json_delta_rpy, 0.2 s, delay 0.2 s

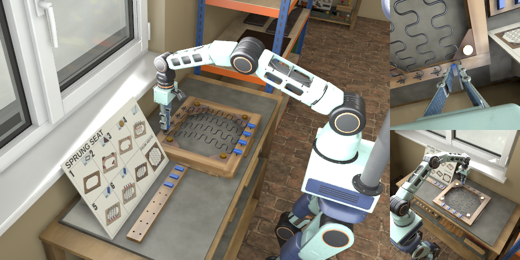R 688 -54 99, 0 0 -100, 1 100 0, 15. Base. Camera 115 1137 1070, 28 -75 -60, -92 -38 5

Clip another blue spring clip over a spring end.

{"arm": {"position": {"x": 0.2, "y": -0.6, "z": -5.0}, "grip": 0.06}}
